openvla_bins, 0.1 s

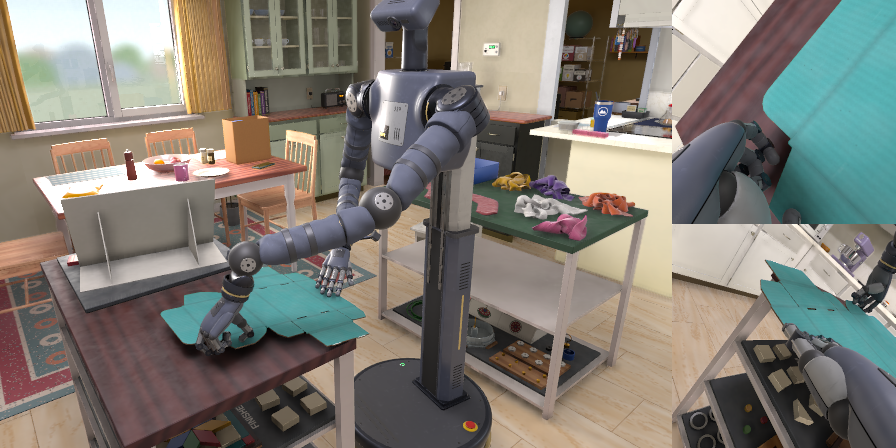R 14 208 1458, -4 99 9, -23 8 -97, 29, tips 56 104 74, 27 141 100, 4 154 101, -17 145 97, -39 121 88. L -234 277 1073, 26 87 43, 89 -39 24, 30, tips 16 -16 107, 16 -78 107, 6 -43 74, -10 -40 66, -21 -39 60. Base. Camera 1468, -2 -94 -34

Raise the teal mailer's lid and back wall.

128 128 128 128 128 128 75 128 128 128 128 128 128 128 128 128 128 128 128 128 128 128 131 127 130 128 128 128 79 128 128 128 128 128 128 128 128 128 128 128 128 128 128 128 128 128 128
